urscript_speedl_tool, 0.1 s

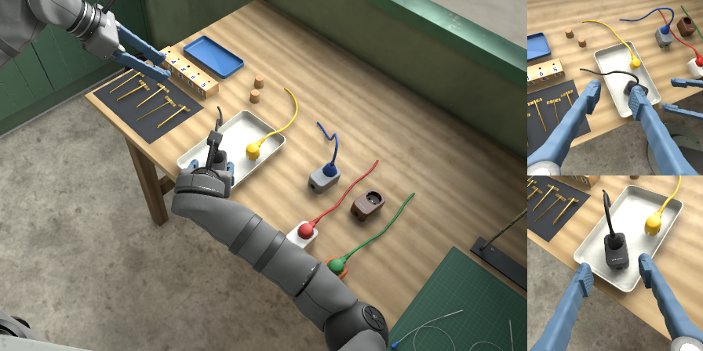R -70 780 547, 1 69 73, 100 1 -3, 65. L -187 615 693, 64 74 20, 30 0 -96, 40. Camera 1713, 5 82 56, 100 -6 0

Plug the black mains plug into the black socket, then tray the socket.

speedl(in_tool([0.012, 0.003, -0.089, 0.00, 0.00, 0.00]), a=5) # right
rq_move(122) # right
speedl(in_tool([0.000, 0.000, 0.000, 0.00, 0.00, 0.00]), a=5) # left
rq_move(173) # left
